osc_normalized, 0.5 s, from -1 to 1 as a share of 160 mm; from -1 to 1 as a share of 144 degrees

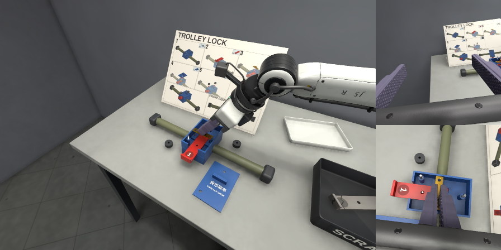R 520 -70 888, 33 43 -84, 80 -60 0, 5. L 426 414 1057, 81 -58 -7, -58 -81 3, 128. Base. Camera 153 -4 1252, 73 -3 -68, -5 -100 0

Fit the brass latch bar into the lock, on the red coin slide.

[-0.005, 0.000, -0.059, 0.000, 0.000, 0.000, 1.00, 0.000, 0.000, 0.000, 0.000, 0.000, 0.000, -1.00, 0.000, 0.000, 0.000]
